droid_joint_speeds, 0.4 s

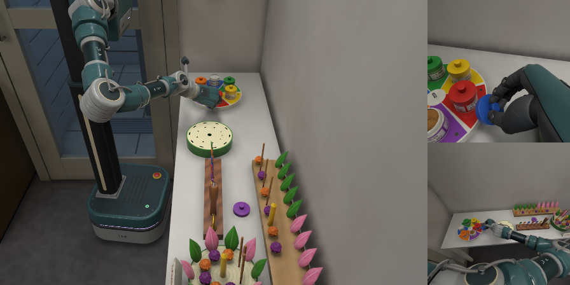R joints 41 62 -78 123 15 -33 98, 440 -61 78, 2 59 -81, 100 3 4, 7, tips 15 35 125, 24 57 125, 6 57 126, -10 41 59, -21 40 53. Torso joints 747. Base. Camera 560 -1229 841, -7 76 -64, 99 10 2

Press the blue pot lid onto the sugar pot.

[0.07, 0.03, 0.00, 0.07, 0.10, -0.05, -0.03, 1.00, 0.000, 0.000, 0.000, 0.000, 0.000, 0.000, 0.000, 0.000, 0.000, -0.002, 0.002, -0.003, -0.001, 0.003, -0.004, 0.000, 0.000, 0.000, 0.000]
